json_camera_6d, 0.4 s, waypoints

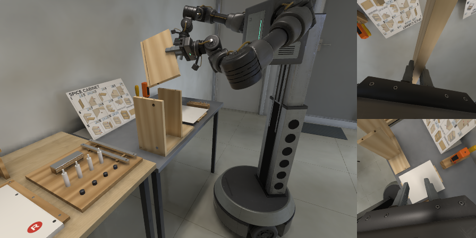R -1 -398 1233, -27 96 10, -72 -26 64, 40. L -44 -316 895, -93 -3 37, -35 -28 -90, 16. Base. Camera 1279, -3 -91 -40
{"right": {"position": [-0.001, -0.398, 1.233], "rotation": [-0.642, -0.101, -0.760, -0.720, -0.264, 0.642], "gripper": 0.040}, "left": {"position": [-0.044, -0.316, 0.895], "rotation": [-0.125, 0.960, -0.249, -0.347, -0.277, -0.896], "gripper": 0.016}, "base": [0.000, 0.000, 0.000]}

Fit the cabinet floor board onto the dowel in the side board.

{"right": {"position": [0.000, -0.399, 1.233], "rotation": [-0.642, -0.101, -0.760, -0.720, -0.264, 0.642], "gripper": 0.040}, "left": {"position": [-0.030, -0.357, 0.995], "rotation": [-0.189, 0.982, -0.027, -0.336, -0.090, -0.938], "gripper": 0.000}, "base": [0.000, 0.000, 0.000]}
